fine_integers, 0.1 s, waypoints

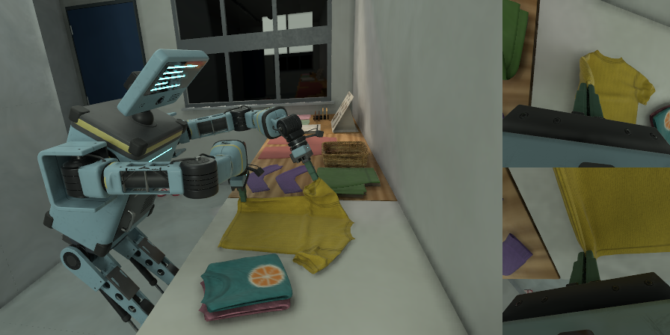R 422 129 61, 1 24 -97, 0 -97 -24, 3. L 694 135 148, 43 -21 -88, -11 -98 17, 2. Base. Camera 724 -956 556, -22 92 -31, 97 21 -7
42240,12913,6090,-29038,-25,-123,283,69399,13516,14755,28654,-1075,6743,210,0,0,0

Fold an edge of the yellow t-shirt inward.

42087,11516,6273,-28333,-25,-175,591,69158,9409,14976,27965,139,6894,0,12,1,-1
